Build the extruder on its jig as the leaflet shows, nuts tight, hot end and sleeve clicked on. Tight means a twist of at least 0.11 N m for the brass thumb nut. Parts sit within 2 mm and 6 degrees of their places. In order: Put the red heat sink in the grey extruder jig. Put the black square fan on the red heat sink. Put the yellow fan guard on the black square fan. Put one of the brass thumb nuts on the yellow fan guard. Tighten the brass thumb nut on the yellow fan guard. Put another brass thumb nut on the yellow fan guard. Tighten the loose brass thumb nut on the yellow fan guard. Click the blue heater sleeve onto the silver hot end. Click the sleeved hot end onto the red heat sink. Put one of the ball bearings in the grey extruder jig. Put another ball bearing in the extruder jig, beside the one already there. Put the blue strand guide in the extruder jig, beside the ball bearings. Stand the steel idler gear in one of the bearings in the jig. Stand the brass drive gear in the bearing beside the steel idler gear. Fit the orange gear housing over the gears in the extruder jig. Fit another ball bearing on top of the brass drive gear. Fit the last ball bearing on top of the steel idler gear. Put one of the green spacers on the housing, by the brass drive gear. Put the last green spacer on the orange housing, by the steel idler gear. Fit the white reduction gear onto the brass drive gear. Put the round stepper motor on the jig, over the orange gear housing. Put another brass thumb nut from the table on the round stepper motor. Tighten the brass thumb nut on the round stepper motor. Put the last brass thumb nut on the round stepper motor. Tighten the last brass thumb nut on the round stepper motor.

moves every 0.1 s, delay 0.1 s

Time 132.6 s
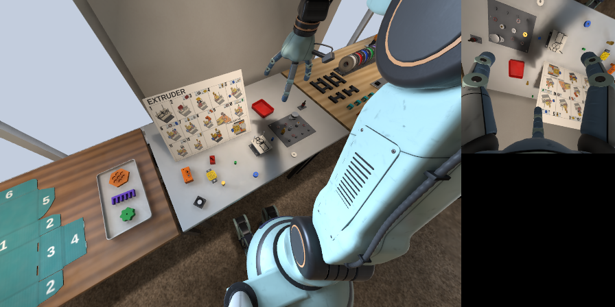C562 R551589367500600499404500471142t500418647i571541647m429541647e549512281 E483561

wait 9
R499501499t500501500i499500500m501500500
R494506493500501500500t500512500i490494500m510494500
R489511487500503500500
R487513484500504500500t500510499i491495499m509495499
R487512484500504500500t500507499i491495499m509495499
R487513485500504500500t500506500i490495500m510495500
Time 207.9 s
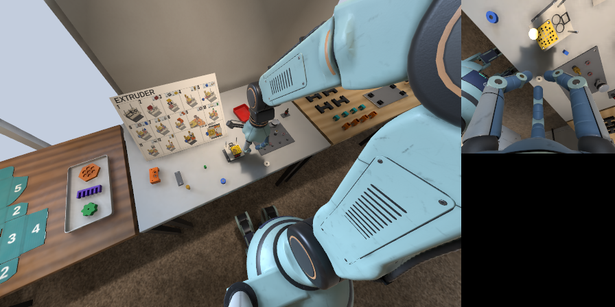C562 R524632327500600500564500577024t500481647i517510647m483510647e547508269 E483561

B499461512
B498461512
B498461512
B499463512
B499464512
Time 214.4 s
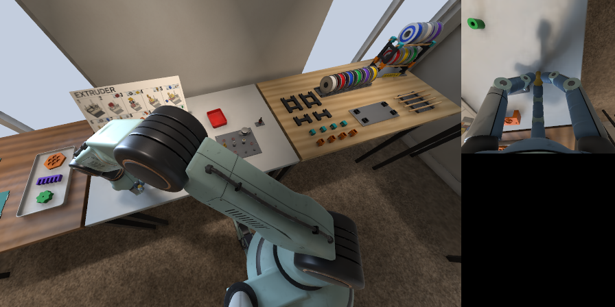C562 R406661295500600500457500410012t500487647i512507647m488507647e478552276 E483561

hold
hold
R503484502
R509469504500501500500
R526463511500503500500
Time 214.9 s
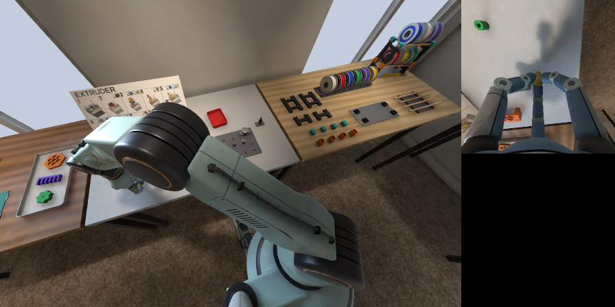C562 R408655296500600500457500410011t500487646i512507647m488507647e481548276 E483561

R542466519500506500500
R551469525500509500500
R556472527500511500500
R557474527500512499500
R558475527500512499500
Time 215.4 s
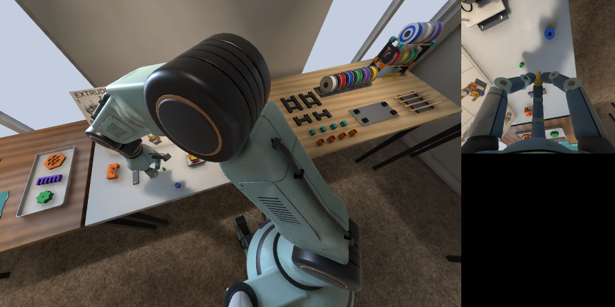C562 R435638309499600501442500419011t500487646i512507647m488507647e503527280 E483561

R557477527500512499500
R557481527500512499500
R555493526499510499500
R547507522500508499500
R530519515500505499500
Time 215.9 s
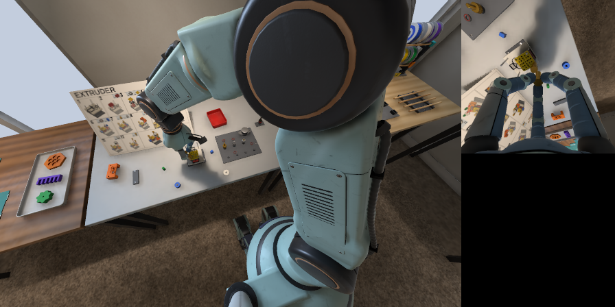C562 R463632322499600500427499431011t500487646i512507647m488507647e521518280 E483561

R514524508500502499500
R505517503
hold
hold
hold
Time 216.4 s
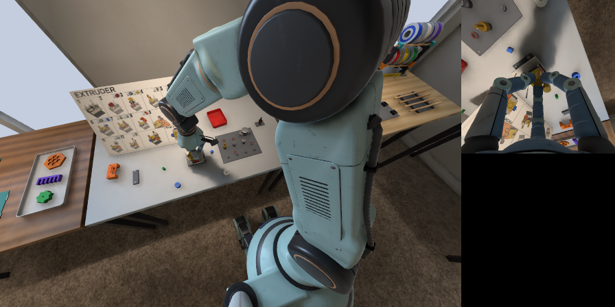C562 R467639324500600500426500433011t500487646i512507647m488507647e520519283 E483561

R500501500
R500502501
R500503501
R500504501
R500504500
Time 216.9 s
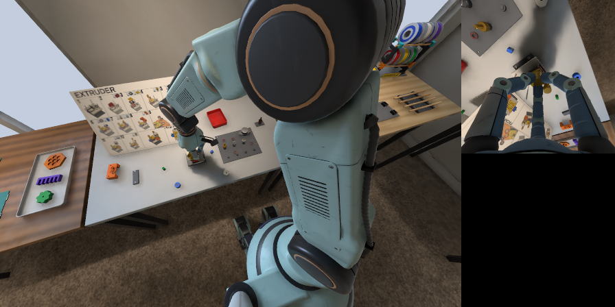C562 R467640324500600500426500433011t500487646i512507647m488507647e520520283 E483561

R500504500
R500504500
R500504500i489493494
R500499500
hold
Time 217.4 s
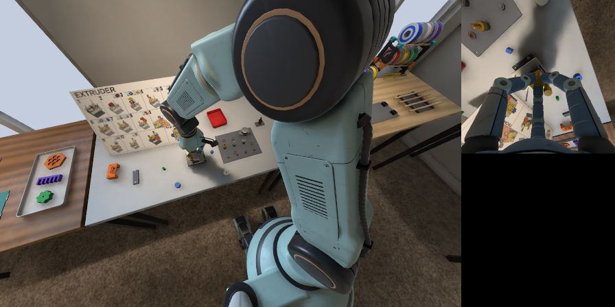C562 R467641324500600500426500433011t500487646i512507647m488507647e519520284 E483561

hold
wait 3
R500500500500516500500
R500500500500531500500
R501500500500537500500
R501500500500538500500
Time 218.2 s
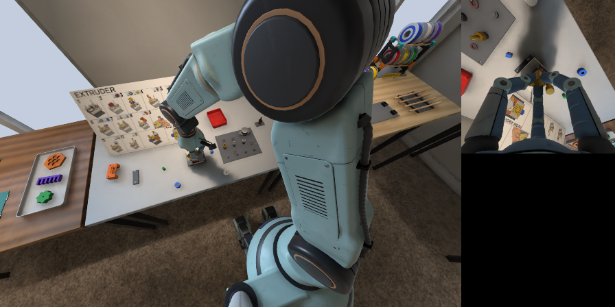C562 R467641324500600500410500457011t500487646i512507647m488507646e519520284 E483561

R501500500500537500500
R500500500500534501500t500506497i492495496m508494496
R500500500500522501500t500502499i497498499m503498499
Rt500499500i501501500m499501500
Rt500498500i502501500m498501500
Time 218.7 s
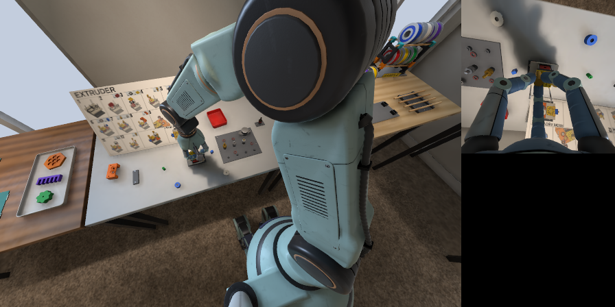C562 R467641324500600501400500509012t500487646i512507647m488508647e519520284 E483561

Rt500498500
hold
R500499500
R500493500
R500488500t500504500i495498500m504497500
R500491499t500503499i494497498m504497498
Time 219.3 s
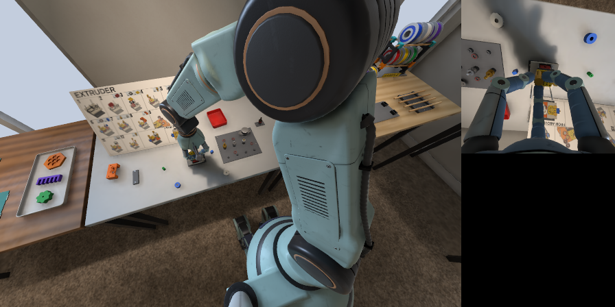C562 R467639324500600501400499510016t500485647i514508647m486509647e520519283 E483561

Rt500504500i496498500m504497500
R500500500t500503499i496498498m504498498
Rt500501500i500500501m501499500
hold
Ri501501501m499500501
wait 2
R500503500
